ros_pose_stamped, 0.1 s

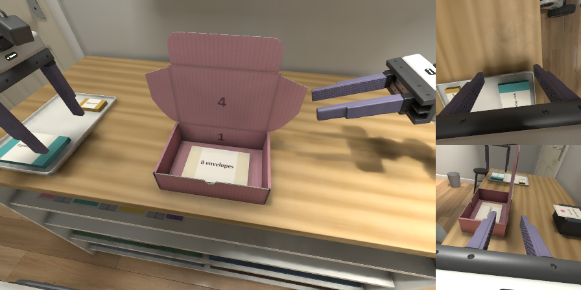R 488 -126 155, -1 94 -34, 100 1 0, 50. L 391 394 98, 1 -1 -100, -100 0 -1, 103. Base. Head 10 48. Camera 148 14 381, 66 12 -74, 17 -98 0
right_pose: {position: {x: 0.4884, y: -0.1259, z: 0.1552}, orientation: {x: -0.576, y: -0.583, z: -0.402, w: 0.408}}
right_gripper: {position: 0.0502}
left_pose: {position: {x: 0.3909, y: 0.3941, z: 0.0981}, orientation: {x: -0.708, y: 0.706, z: -0.010, w: 0.000}}
left_gripper: {position: 0.1033}
base: {forward: 0.0000, left: 0.0000, turn_left: 0.000}
head: {pan: 0.174, tilt: 0.836}

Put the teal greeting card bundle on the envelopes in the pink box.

right_pose: {position: {x: 0.4883, y: -0.1258, z: 0.1552}, orientation: {x: -0.576, y: -0.583, z: -0.402, w: 0.408}}
left_pose: {position: {x: 0.3906, y: 0.4538, z: 0.0891}, orientation: {x: -0.708, y: 0.707, z: 0.000, w: 0.002}}
head: {pan: 0.172, tilt: 0.833}
